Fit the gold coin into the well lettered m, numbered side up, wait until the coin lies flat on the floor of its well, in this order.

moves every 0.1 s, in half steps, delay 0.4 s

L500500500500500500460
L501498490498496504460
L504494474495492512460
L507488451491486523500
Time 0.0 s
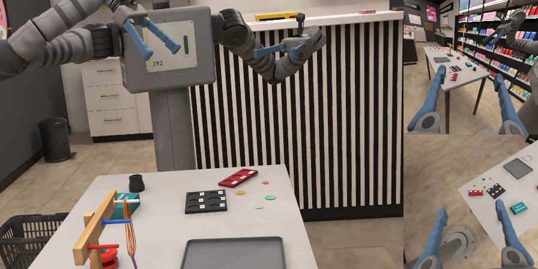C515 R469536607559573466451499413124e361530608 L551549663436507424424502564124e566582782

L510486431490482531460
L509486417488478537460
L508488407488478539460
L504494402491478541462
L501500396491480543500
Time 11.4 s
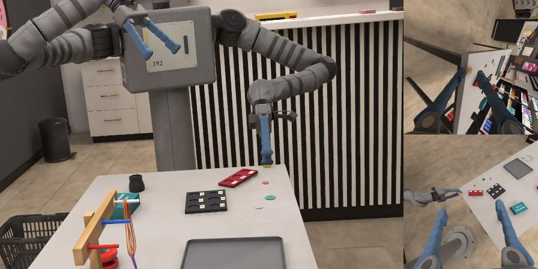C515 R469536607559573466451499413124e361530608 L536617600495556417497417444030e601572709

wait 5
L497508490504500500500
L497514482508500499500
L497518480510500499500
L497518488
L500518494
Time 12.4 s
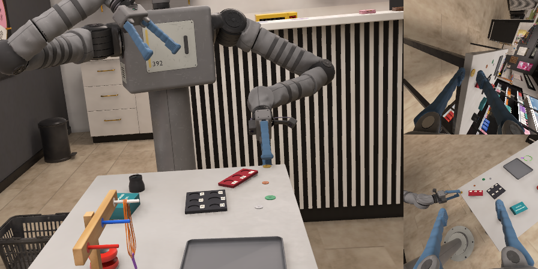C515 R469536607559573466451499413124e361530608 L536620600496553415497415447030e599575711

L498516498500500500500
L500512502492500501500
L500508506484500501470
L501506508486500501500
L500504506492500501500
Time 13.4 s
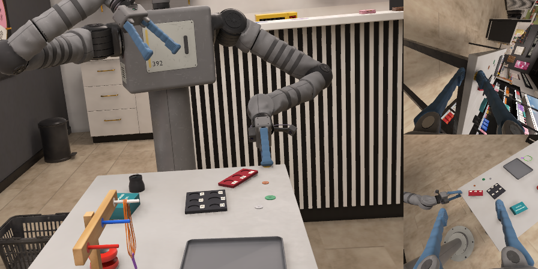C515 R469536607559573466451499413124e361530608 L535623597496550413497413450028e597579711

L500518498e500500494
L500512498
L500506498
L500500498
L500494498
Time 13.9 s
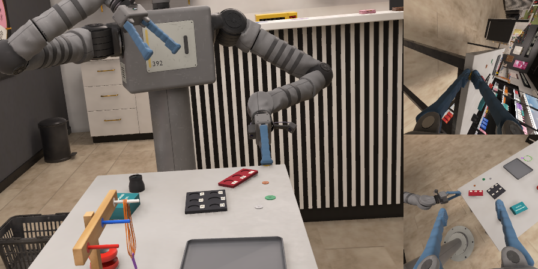C515 R469536607559573466451499413124e361530608 L535621598496549413497413451003e598578712

L500490498
L500486498
L496476496502502500500
L490464493508504499500
L479452485514506499500
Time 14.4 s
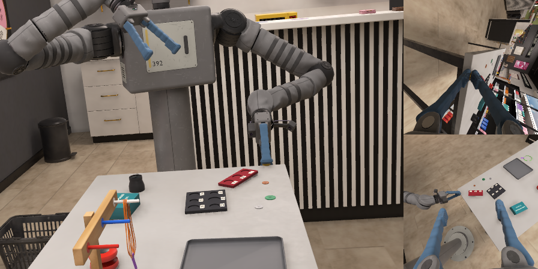C515 R469536607559573466451499413124e361530608 L535620598496551414497414450001e598577711

L469448480520510497500
L452454467528514496500
L435464458534516496500
L427474454536518496500
L429480458534516496500
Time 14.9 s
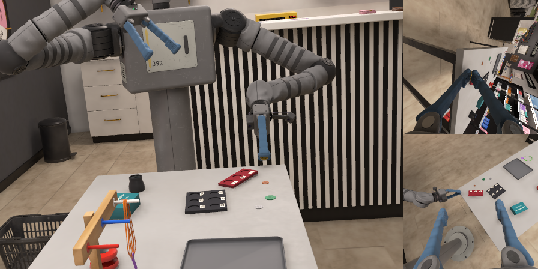C515 R469536607559573466451499413124e361530608 L533613596494554416496416446000e599574707

L446486467526514496500
L460490476518510497500
L479494487
L492496495504502500500
L498500500
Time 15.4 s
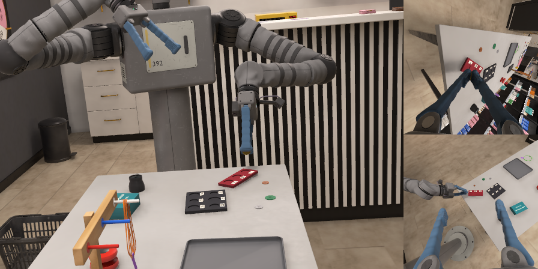C515 R469537607559573466451499413124e361530608 L519606588487573432486431429000e594568685

hold
L500500500
hold
hold
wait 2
L497508486510500497500
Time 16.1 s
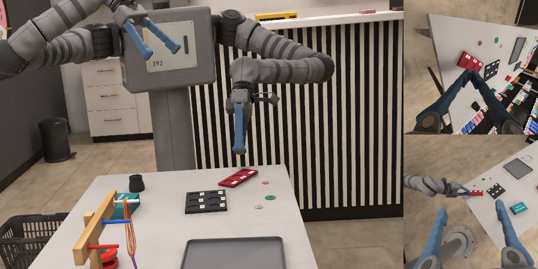C515 R469536607559573466451499413124e361530608 L515605586486577437483436425000e591566676

L492516470522500495500
L487524453534500492500
L487528447540500492500
L487528449540500492500
L487528455536500492500
L490526469524500495500
L493522480
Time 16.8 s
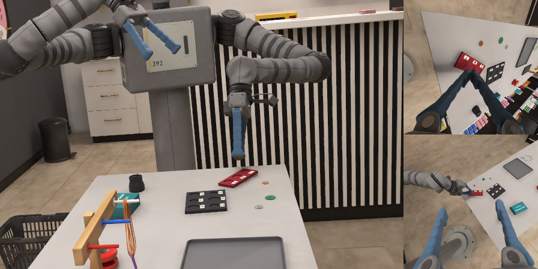C515 R469537607559573466451499413124e361530608 L514609580488585448481447417000e587564669

L497522490
L498520494
L500516496
hold
hold
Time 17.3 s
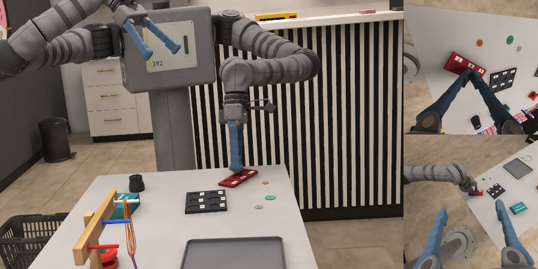C515 R469536607559573466451499413124e361530608 L512614572492594466479465409000e575559655

hold
hold
L500500500500500500510
L500500500500500500507
hold
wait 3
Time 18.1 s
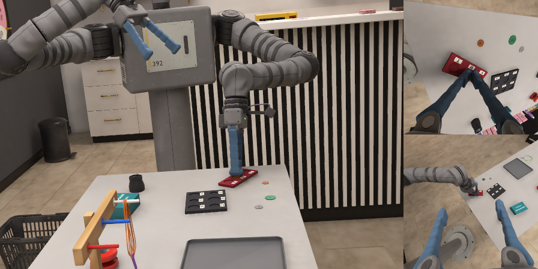C515 R469536607559573466451499413124e361530608 L512617572492594466479465409000e574561655

L500502504
L502500508
L503502514
L505502518
L503502518
